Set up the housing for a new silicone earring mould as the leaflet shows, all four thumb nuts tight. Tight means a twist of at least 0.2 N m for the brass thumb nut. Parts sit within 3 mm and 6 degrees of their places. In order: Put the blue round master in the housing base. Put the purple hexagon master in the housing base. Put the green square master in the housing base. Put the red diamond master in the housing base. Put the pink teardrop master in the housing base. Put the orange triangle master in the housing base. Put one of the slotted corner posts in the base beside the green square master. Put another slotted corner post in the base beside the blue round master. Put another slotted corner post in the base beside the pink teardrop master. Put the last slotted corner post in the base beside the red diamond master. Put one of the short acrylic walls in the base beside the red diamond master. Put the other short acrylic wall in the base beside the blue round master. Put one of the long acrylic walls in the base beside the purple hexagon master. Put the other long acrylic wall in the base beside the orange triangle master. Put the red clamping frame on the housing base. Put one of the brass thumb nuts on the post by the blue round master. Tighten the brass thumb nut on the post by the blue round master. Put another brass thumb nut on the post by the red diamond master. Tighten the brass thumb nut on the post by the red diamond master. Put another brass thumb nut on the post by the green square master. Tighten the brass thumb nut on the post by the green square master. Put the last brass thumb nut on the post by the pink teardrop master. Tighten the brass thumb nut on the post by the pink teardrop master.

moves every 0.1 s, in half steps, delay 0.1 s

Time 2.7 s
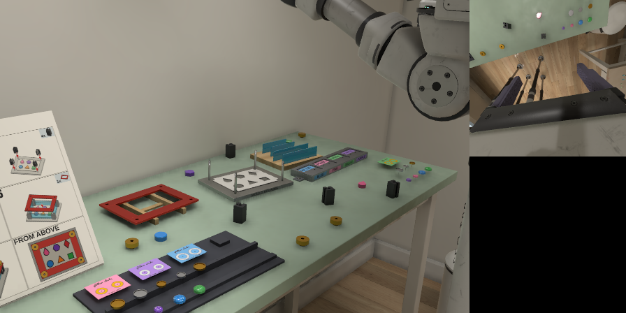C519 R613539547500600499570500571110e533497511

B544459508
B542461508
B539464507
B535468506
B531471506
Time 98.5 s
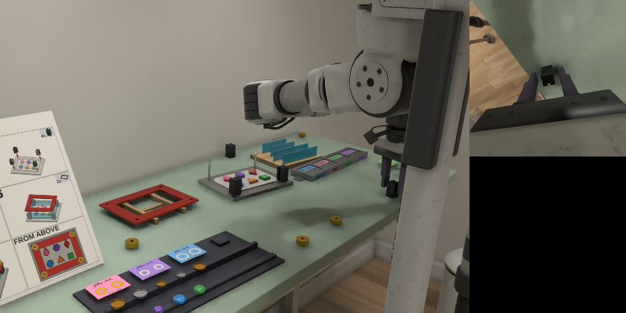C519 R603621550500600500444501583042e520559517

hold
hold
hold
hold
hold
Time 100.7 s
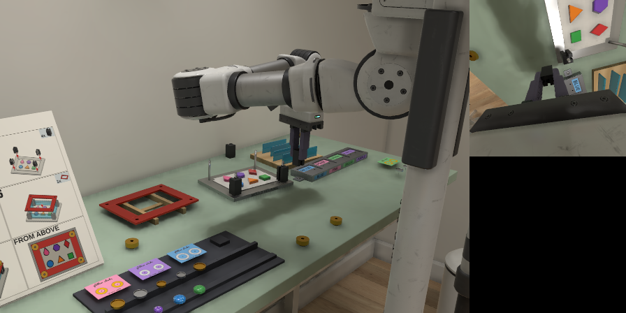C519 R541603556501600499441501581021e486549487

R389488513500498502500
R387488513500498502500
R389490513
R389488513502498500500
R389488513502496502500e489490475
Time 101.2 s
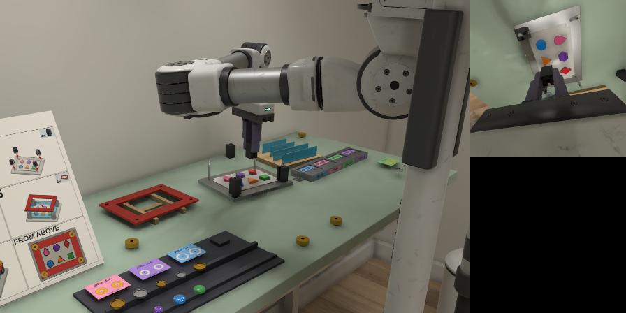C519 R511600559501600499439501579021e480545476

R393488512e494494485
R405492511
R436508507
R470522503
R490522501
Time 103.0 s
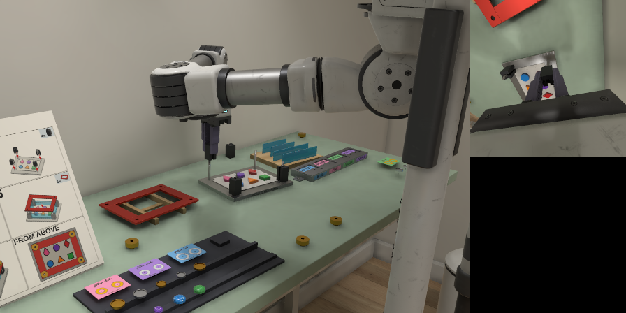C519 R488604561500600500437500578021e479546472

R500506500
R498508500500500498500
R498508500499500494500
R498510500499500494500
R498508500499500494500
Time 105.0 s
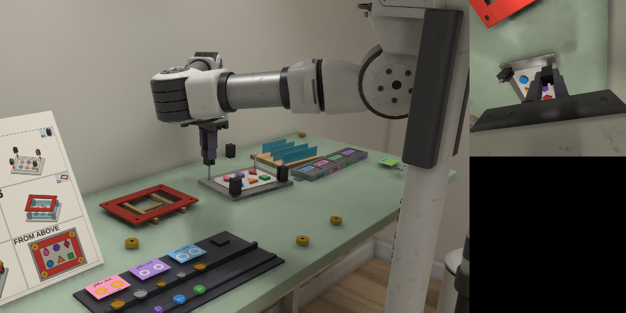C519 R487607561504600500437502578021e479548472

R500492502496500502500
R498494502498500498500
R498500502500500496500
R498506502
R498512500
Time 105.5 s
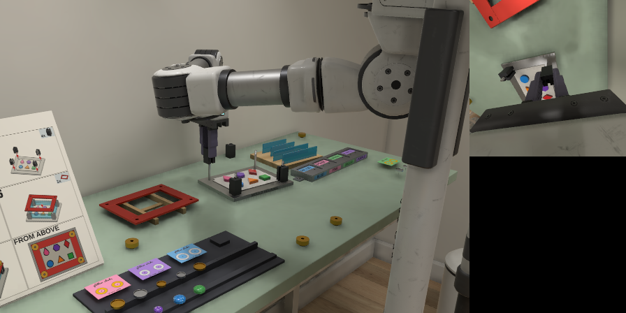C519 R487606562504600497437504578021e479546474

R498514500
R500514502502500504500
R500512502503500506500
R500510502501500506500
R500510500501500506500
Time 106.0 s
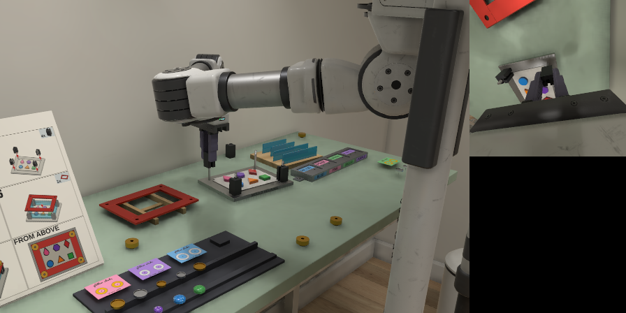C519 R487609562502600498437503578021e479548473

R500512502
R500514500
R498512500
R498512498
R498512500
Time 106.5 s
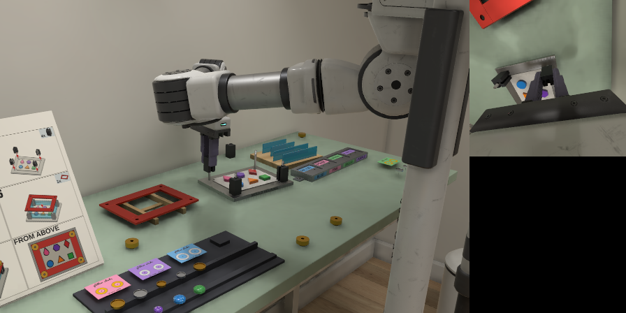C519 R487612561500600499437501578021e480549473

R498512500
R498512500
R498512500
R498512500
R498512500
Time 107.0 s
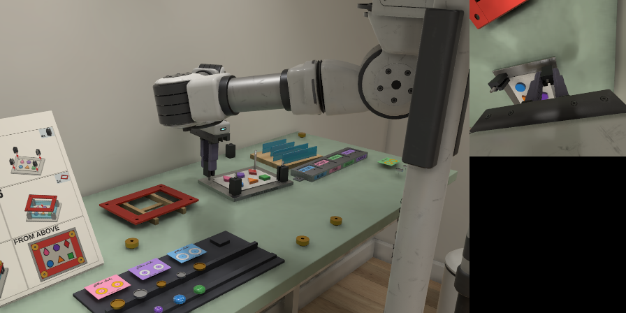C519 R487615561500600499437501578021e480550473

R498510500
R498510500
R498508500
R498508500
hold
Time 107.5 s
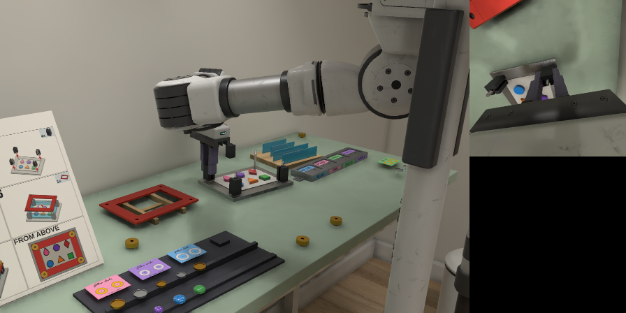C519 R487617561500600499437501578021e480551473

hold
hold
R498498500
R498494500
hold
hold
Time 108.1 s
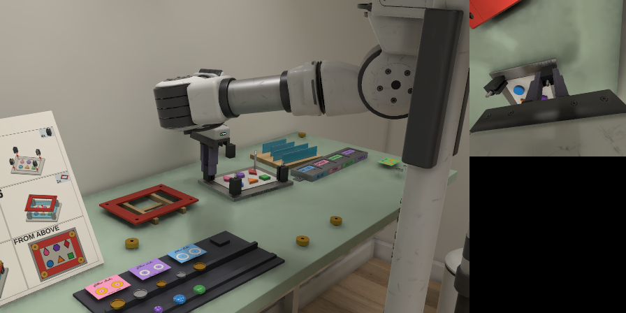C519 R487617561500600499437501578021e480551473

R498502500
R498506500
R498508500
R498508500
hold
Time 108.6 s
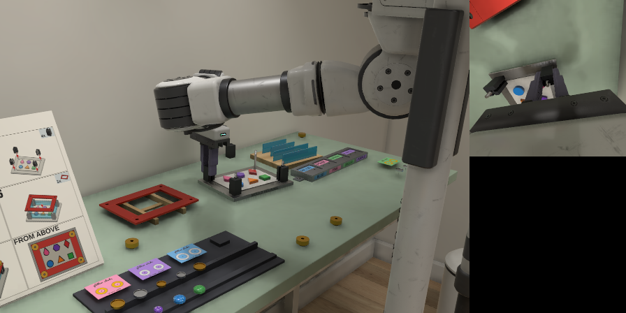C519 R487618561500600499437501578021e480551473

hold
hold
R500502500500500500500
hold
hold
hold
R500500500
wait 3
R500500500500500500510
R500500500500500500506
hold
hold
R500498500
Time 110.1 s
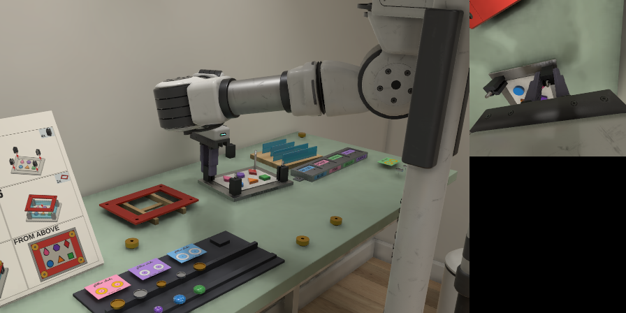C519 R487618561500600499437501578031e480551473

R500488500500500502500
R498476500
R500456500
R500444498498500500500
R499444492
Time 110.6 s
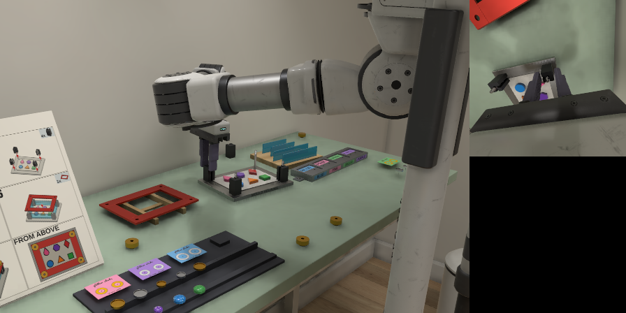C519 R487613561499600499437500578027e479549473

R496456482
R490472467
R487482453
R485490441
R483492440
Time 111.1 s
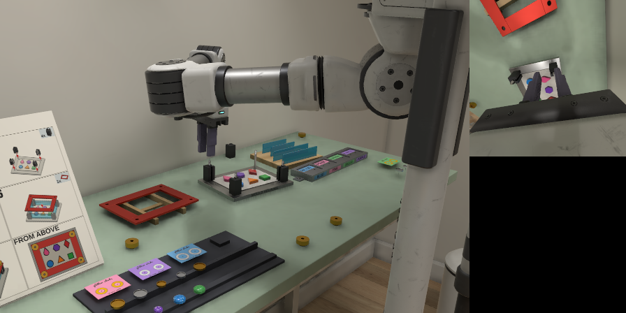C519 R485602555499600498437500578027e477543467

R487496453
R493498473
R497500488
hold
hold
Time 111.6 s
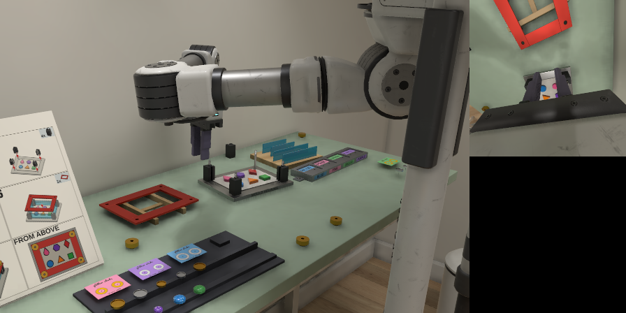C519 R483601545499600498437501578027e474543456

hold
hold
hold
R500502500
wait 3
B500499500
B501496500
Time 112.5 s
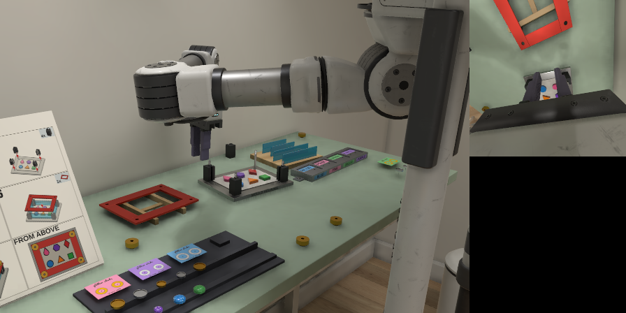C519 R483601545499600498437501578027e475543457

B502491500
B503487500
B504482500
B505478500
B506474500
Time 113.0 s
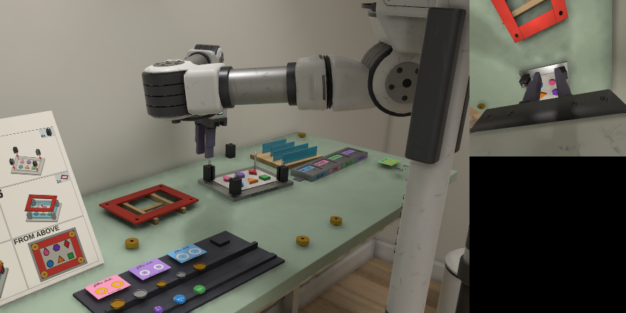C519 R486601550499600498437501578027e477543461

B506471500
B507468500
B508465500
B509463500
B509460499
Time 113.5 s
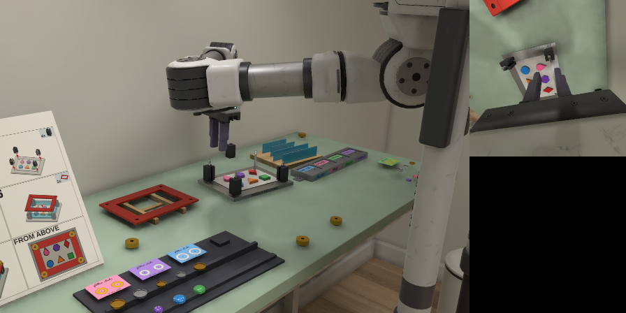C519 R495601567499600498437501578027e487543479

B509458499
B509456500
B510456500
B510455500
B510455500
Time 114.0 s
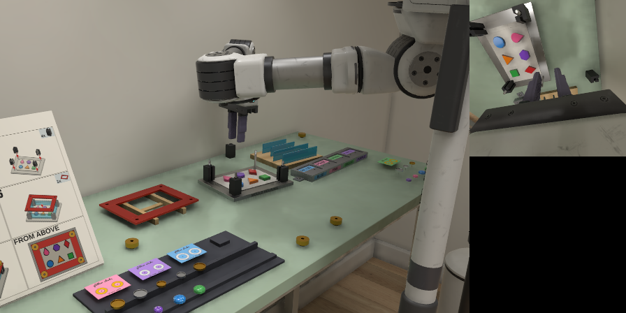C519 R506601586499600498438501578027e496543495

B510455500
B510456500
B510457500
B509459499
B509461499
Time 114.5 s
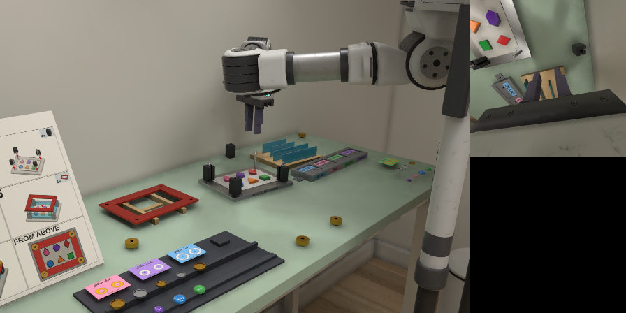C519 R518601607499600498438501578027e508543517

B508463500
B508466500
B507469500
B506473500
B505476500
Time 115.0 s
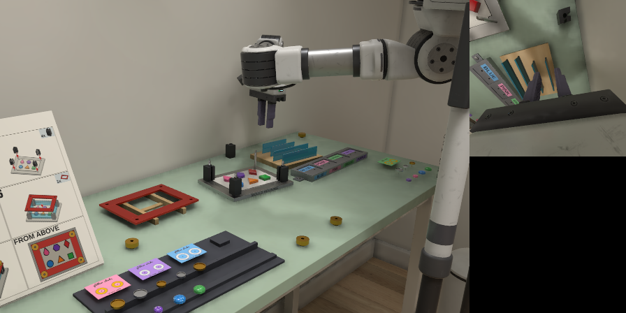C519 R528602625499600498438501578027e519543536

B505480500
B504484500
B503489500
B501493500
hold
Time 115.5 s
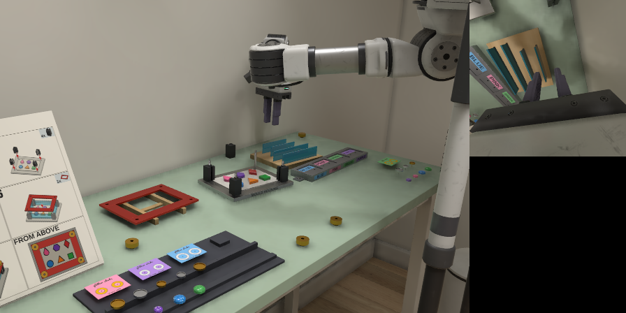C519 R531601631499600498438501578027e523543543

hold
hold
hold
hold
R492496497502510502515
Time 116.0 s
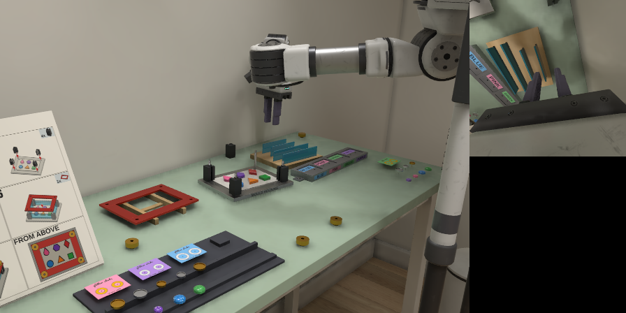C519 R532601631499600498438501578027e523543543

R483496494504524504500
R469500489507542507500
R460504486507556509500
R454504483507564511500
R452504483508566513500
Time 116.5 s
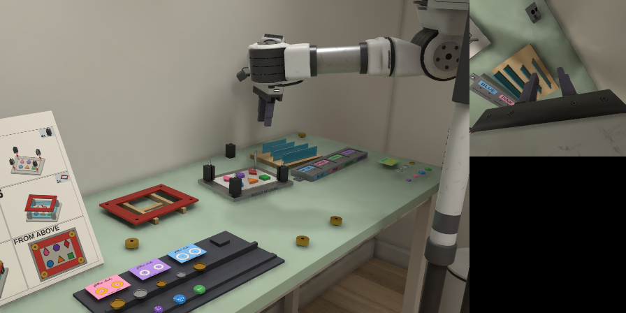C519 R525601629494600505467494594042e522542538

R452502483506566515500
R454502483506566517500
R454504483504564520500
R452504483502564522500e501498460
R452502485501564522500
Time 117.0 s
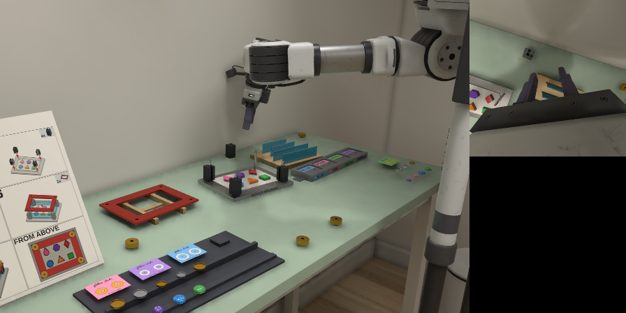C519 R512602625485597516528488595042e522539526

R454504483501564522500
R456502485501560522500
R460504486499552522500
R473514491498534516500
R487524495499518508500
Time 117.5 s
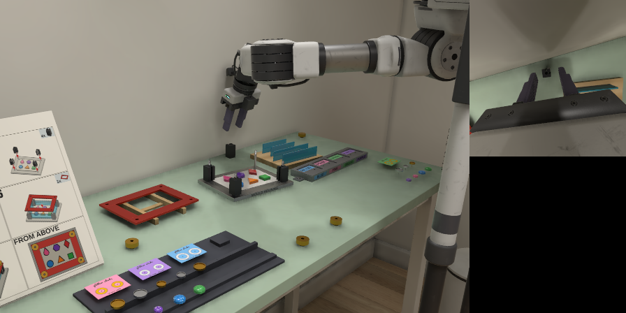C519 R501604621477594526573499568042e523538517

R496524498
R498514498
R500506500
hold
hold
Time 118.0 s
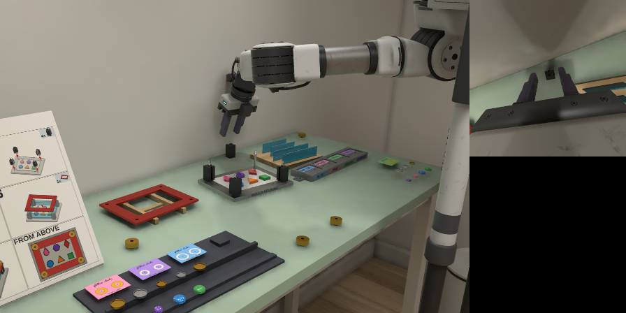C519 R500608620477593527576500565042e523539516

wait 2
R502514498
R504528498500502498500
R504536498
R504536498500502498500e504526498
R502534498
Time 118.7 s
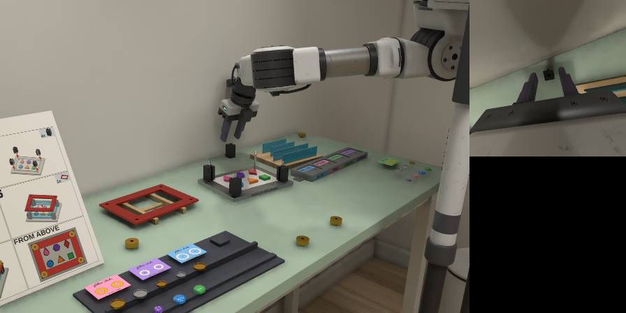C519 R500613620478594527577500564042e523543516

R500530498
R500524500
R500520500
R500512500
hold
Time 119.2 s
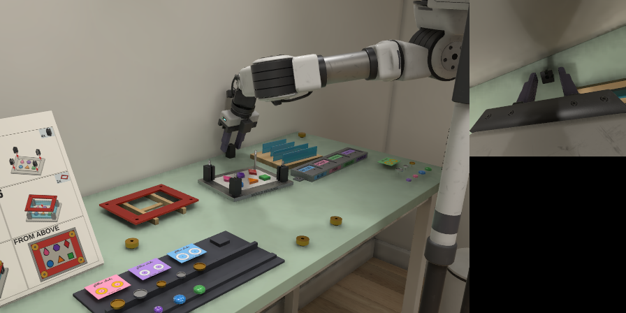C519 R500620620478594527577499563042e524547516

hold
R500500500500500500470
hold
hold
hold
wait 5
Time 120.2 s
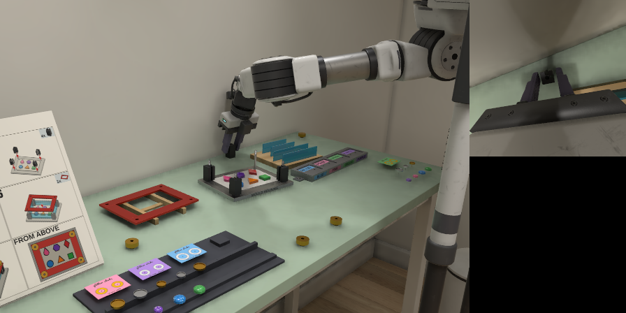C519 R500620620478594527577499564026e524547516

hold
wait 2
R500482500
R502460498500496498500
R505440491501480492500
R508436485500460484500
